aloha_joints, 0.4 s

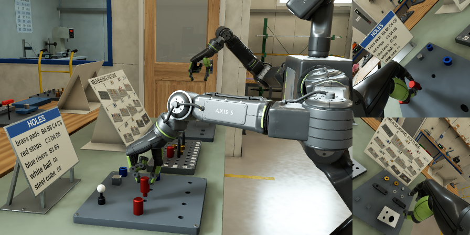R joints 51 74 -13 110 79 -96 19, 432 -403 223, 0 0 -100, 100 9 0, 28, tips 15 17 124, 15 76 125, 6 44 75, -10 40 66, -21 39 60. L joints 75 80 -76 106 75 -54 20, 489 386 57, 0 0 -100, -99 17 0, 8, tips 15 -31 124, 15 -63 125, 7 -43 66, -10 -40 58, -21 -40 53. Torso joints 410. Base. Camera 296 1172 399, 14 -96 -22, -99 -15 2
[1.311, 1.390, -1.335, 1.849, 1.308, -0.947, 0.350, 0.08, 0.015, -0.031, 0.124, 0.015, -0.063, 0.125, 0.007, -0.043, 0.066, -0.010, -0.040, 0.058, -0.021, -0.040, 0.053, 0.892, 1.287, -0.223, 1.915, 1.372, -1.668, 0.332, 0.29, 0.015, 0.017, 0.124, 0.015, 0.076, 0.125, 0.006, 0.044, 0.075, -0.010, 0.040, 0.066, -0.021, 0.039, 0.060, 0.410, 0.000, 0.000, 0.000]

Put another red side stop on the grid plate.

[1.367, 1.265, -1.286, 1.958, 1.203, -1.125, 0.579, 0.00, 0.016, -0.047, 0.119, 0.017, -0.048, 0.120, 0.007, -0.044, 0.063, -0.011, -0.042, 0.057, -0.021, -0.041, 0.052, 0.892, 1.287, -0.223, 1.914, 1.372, -1.668, 0.332, 0.30, 0.015, 0.017, 0.125, 0.015, 0.076, 0.125, 0.006, 0.044, 0.075, -0.010, 0.040, 0.065, -0.021, 0.039, 0.060, 0.410, 0.000, 0.000, 0.000]
